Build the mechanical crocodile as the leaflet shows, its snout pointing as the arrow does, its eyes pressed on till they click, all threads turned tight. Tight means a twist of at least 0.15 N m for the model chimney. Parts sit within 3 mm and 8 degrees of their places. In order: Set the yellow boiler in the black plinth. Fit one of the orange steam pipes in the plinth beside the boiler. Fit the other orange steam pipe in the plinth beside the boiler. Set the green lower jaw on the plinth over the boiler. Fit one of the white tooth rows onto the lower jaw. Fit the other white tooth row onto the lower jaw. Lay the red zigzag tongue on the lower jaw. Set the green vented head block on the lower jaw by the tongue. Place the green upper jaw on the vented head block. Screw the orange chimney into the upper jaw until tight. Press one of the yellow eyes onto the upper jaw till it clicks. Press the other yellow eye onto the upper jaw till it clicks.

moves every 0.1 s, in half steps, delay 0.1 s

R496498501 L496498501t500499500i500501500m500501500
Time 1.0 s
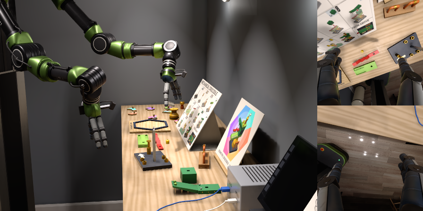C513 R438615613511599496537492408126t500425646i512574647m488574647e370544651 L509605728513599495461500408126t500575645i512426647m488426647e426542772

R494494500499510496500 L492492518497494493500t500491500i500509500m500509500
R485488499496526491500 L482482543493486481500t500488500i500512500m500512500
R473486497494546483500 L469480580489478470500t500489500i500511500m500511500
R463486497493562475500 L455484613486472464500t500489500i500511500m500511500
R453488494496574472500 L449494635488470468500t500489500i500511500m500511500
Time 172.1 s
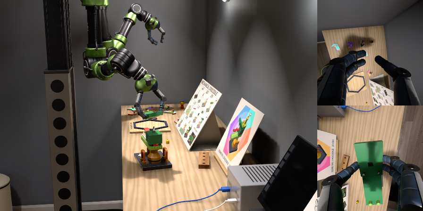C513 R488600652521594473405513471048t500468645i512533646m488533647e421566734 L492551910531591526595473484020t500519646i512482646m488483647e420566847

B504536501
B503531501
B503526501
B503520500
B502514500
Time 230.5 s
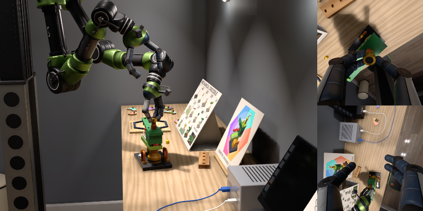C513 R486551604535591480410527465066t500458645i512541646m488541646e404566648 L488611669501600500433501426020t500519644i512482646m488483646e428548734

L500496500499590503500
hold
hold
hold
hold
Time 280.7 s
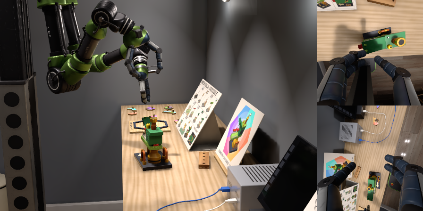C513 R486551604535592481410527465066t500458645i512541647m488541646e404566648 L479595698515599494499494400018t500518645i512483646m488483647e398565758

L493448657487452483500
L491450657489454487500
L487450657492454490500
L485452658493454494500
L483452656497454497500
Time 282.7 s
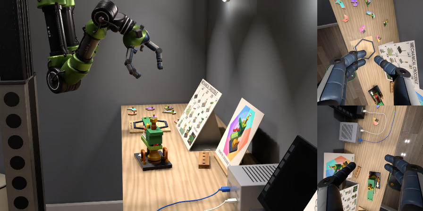C513 R486551605535592481410527465066t500458645i512541647m488541646e404566648 L465555820529593523594477474018t500518645i512483646m488483647e387566770

L483484558501490497500
L488490537502496499500
hold
hold
hold
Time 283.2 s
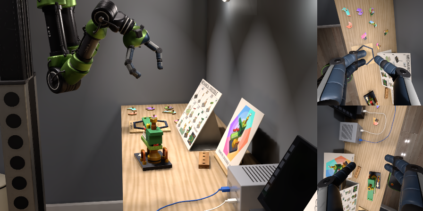C513 R486551605535592480410527465066t500458645i512541647m488541646e404566648 L462551834531592526595473484018t500518645i512483646m488483647e390566775

L498498501
hold
B501498500
B503493500
B506484500
B509476500
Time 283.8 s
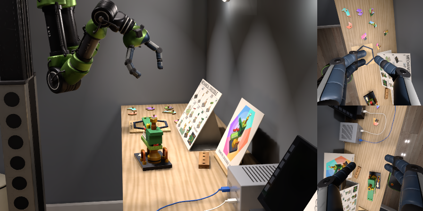C513 R486551604535591480410527465066t500458645i512541647m488541646e404566647 L463551834531591526595473484018t500518645i512483646m488483647e391566774

B511468500
B514461500
B517454500
B519449500
B520445500
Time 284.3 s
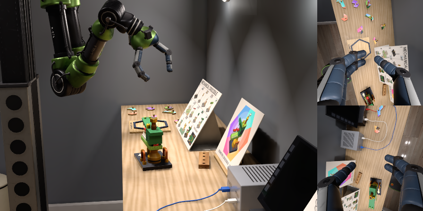C513 R495551585535591480410527465066t500458645i512541647m488541646e413565629 L471551815531591527595473484018t500518645i512483646m488483647e399566755

B522441500
B523438500
B523436500
B524435500
B524435500
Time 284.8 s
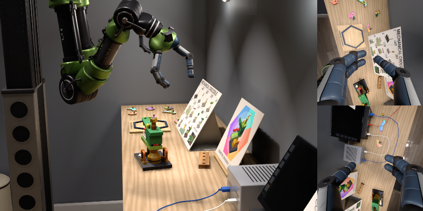C513 R511551554535591480410527465066t500458645i512541647m488541646e428566598 L487551784530591527595473484018t500518645i512483646m488483647e415566724

B523437500
B522440500
B521444500
B519449500
B516454500
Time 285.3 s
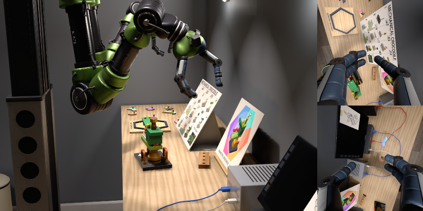C513 R526551524535592481410527465066t500458645i512541646m488541646e444566565 L502551753530591527595473484018t500518645i512483646m488483647e431566691

B514460500
B512467500
B510475500
B507483500
B503491500
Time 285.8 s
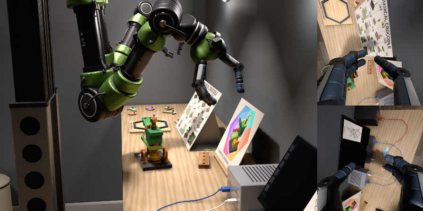C513 R536551501535592481410527465066t500458645i512541647m488541646e454566546 L513551730530591527595473484018t500518645i512483646m488483647e440566672

hold
hold
hold
hold
hold
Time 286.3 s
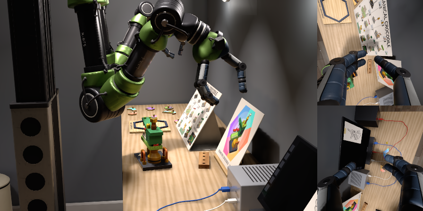C513 R537551500535591480410527465066t500458645i512541646m488541646e455566543 L513551729530591527595473484018t500518645i512483646m488483647e441566670

hold
hold
hold
hold
R497532493504502505500t500504500i500496500m500496500
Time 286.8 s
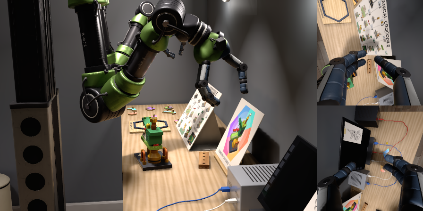C513 R538551499535592481410527465066t500458645i512541647m488541646e455566543 L514551729530591527595473484018t500518645i512483646m488483647e441566670

R501570480506504511500t500512500i500488500m500488500
R504612471509506512500t500512500i500488500m500488500
R504636464505508509500t500512500i500488500m500488500
R501650463504508505500t500505500i500496500m500496500
R499656464501508502500t500506499i500495499m500496499
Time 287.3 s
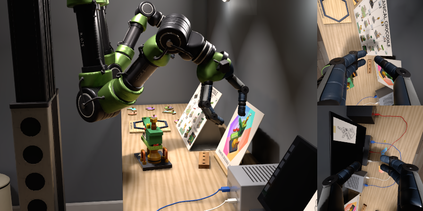C513 R538566496530594483408523468043t500470645i512530647m488529647e451566546 L514551729530591527595473484018t500518645i512483646m488483647e441566670

R499656464498508501500t500503500i500497500m500497500
R498656462497510499500t500504500i500495500m500496500
R501656457497510497500t500503501m500496501
R501656452497510499500t500502500i500498500m500498500
R503654447502510506500t500511497i500492498m500492498
